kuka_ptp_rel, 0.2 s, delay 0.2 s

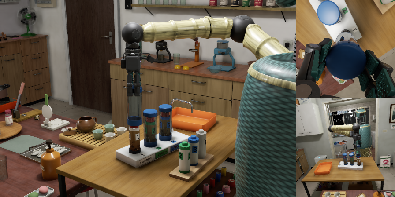R joints 111 21 82 95 110 89 -158, 716 69 1205, 0 0 -100, -76 65 0, 60. Torso joints 709. Base. Camera -454 936 1616, 74 -60 -29, -63 -78 -1

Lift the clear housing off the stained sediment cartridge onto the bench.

PTP_REL {A1 1.03, A2 -3.91, A3 -2.62, A4 -4.75, A5 1.70, A6 -1.63, A7 20.17}
GRIP(50.3)
